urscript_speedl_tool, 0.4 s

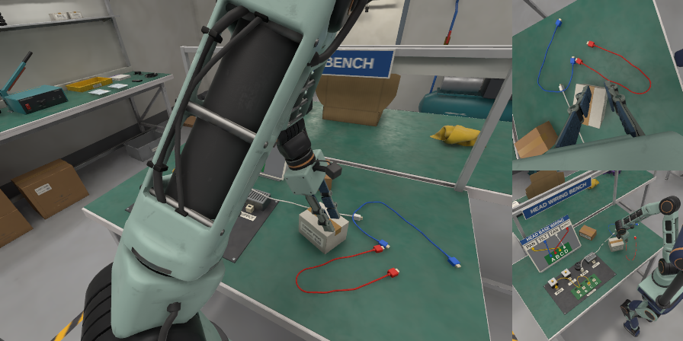R 153 472 458, 40 91 -9, -52 14 -85, 33. Base. Camera 1408, -4 56 83, 100 8 0

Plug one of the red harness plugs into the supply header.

speedl(in_tool([0.114, -0.016, 0.064, 0.49, -0.09, -0.95]), a=5)
rq_move(194)
set_base([0.000, 0.000, 0.000])
